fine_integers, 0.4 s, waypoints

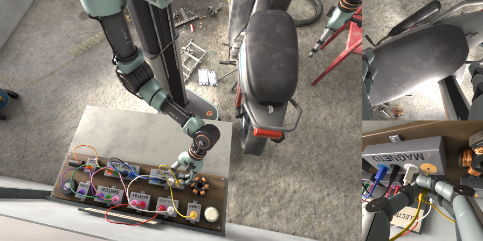R 385 -436 82, -5 -65 -76, 93 24 -27, 0, tips 0 -8 145, 12 0 143, -12 12 147. L 502 326 221, 0 0 -100, 0 -100 0, 126, tips 0 75 145, 12 -74 147, -12 -74 147. Base. Camera 501 -447 844, -32 24 -91, 76 64 -10
38541,-43618,8216,15294,21686,-8454,0,0,-767,14464,1152,-7,14261,-1152,1230,14728,50169,32644,22065,31407,-3,-31,12610,0,7515,14544,1152,-7408,14653,-1152,-7409,14653,0,0,0

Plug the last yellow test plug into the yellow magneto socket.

38596,-43628,7206,15300,21686,-8446,0,0,80,14084,1152,-110,14195,-1152,-437,13951,50161,32642,22062,31407,-3,-48,12610,0,7515,14544,1152,-7410,14652,-1151,-7410,14652,-3,-5,1
